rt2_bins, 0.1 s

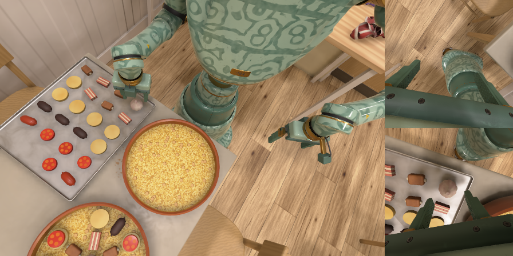R 202 -321 836, 0 0 -100, -5 100 0, 62. L 301 217 892, 0 -1 -100, 0 -100 1, 110. Base. Camera 554 -181 1518, -36 10 -93, -12 98 15

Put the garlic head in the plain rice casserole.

0 128 128 127 128 128 128 112 128 128 128 128 128 128 0 128 128 128
